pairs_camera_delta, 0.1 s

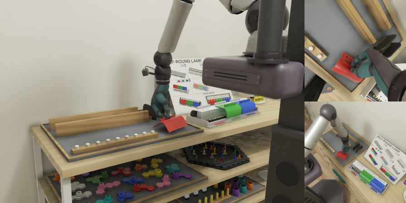R 58 61 1147, 44 86 -25, -57 48 67, 0, tips 15 39 124, 23 53 125, 7 54 125, -9 40 59, -21 39 53. Base. Camera 369, 1 -98 -22

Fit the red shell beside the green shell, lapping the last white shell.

position x=+15 y=-46 z=-2 rotation rx=+2.1 ry=+0.1 rz=+2.0 thumb thumb_x=+1 thumb_y=+12 thumb_z=-4 index index_x=-1 index_y=-5 index_z=-2 middle middle_x=-1 middle_y=-6 middle_z=-3 ring ring_x=+0 ring_y=+1 ring_z=-1 little little_x=+0 little_y=+1 little_z=-1
